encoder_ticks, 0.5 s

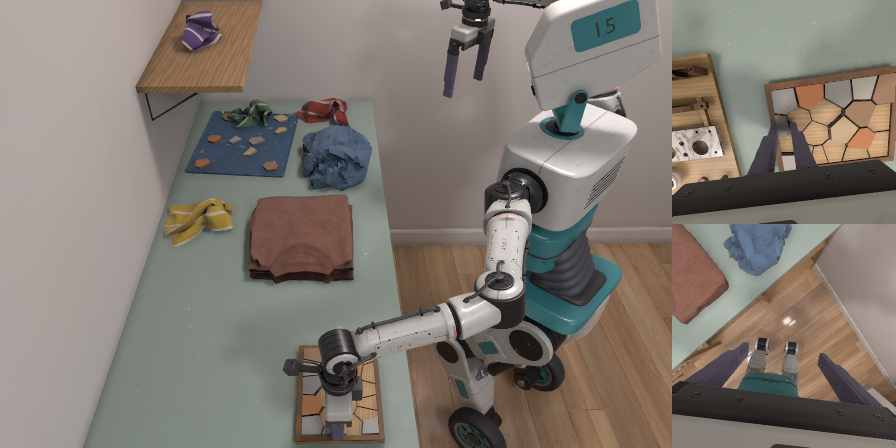R joints 153 8 -116 74 -28 99 -124, 370 -29 373, 0 0 -100, 0 -100 0, 128. L joints 78 123 -91 66 101 -82 -11, 43 776 30, 0 0 -100, 73 -69 0, 23. Torso joints 269. Base. Camera -334 1156 1060, 53 -52 -67, -70 -71 0
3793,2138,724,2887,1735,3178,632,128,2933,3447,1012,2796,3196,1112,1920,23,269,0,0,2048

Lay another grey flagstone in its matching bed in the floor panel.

3793,2138,724,2887,1735,3178,632,128,2934,3446,1008,2796,3196,1115,1920,38,269,0,0,2048
